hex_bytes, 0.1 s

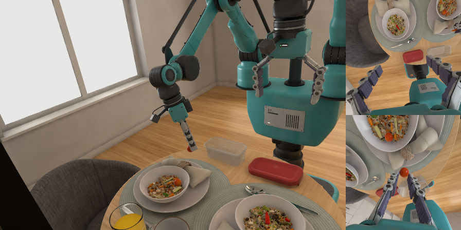R 6 439 723, 25 97 -1, -11 4 99, 26. L 246 246 560, 0 100 0, -75 0 66, 116. Camera 1328, -6 41 91, 99 14 0

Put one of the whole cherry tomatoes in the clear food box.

6E183082B7F084D73BC82800800800800800800000
